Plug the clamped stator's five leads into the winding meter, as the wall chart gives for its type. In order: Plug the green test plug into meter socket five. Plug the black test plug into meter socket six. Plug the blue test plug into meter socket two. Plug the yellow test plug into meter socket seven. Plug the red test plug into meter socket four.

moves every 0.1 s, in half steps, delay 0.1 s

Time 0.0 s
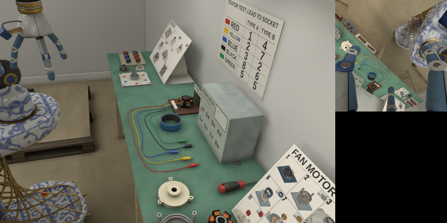C535 R413584431500600500443500582142t500418647i571541647m429541647e335543441

hold
B502496496
B506486485
B511473470
B515460457
B519451447
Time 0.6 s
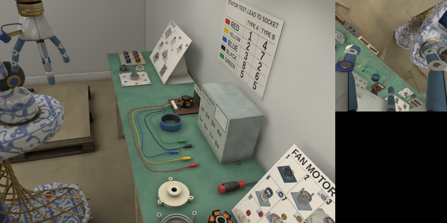C535 R418584423500600500448500586142t500418647i571541647m429541647e339543438

B521445440
B521444438
B521445440
B519452448
B515461458
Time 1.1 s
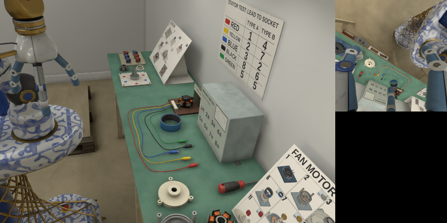C535 R431585389500600500468500595142t500418647i571541647m429541647e356543421

B511473471
B505487486
hold
hold
hold
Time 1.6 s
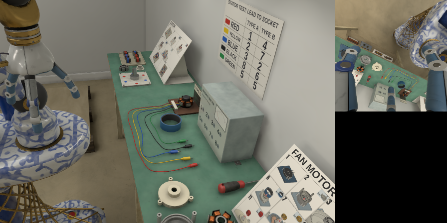C535 R432584377500600500474500597142t500418647i571541647m429541647e362543412

hold
hold
hold
R500508500e500508500
R500522500e500522500
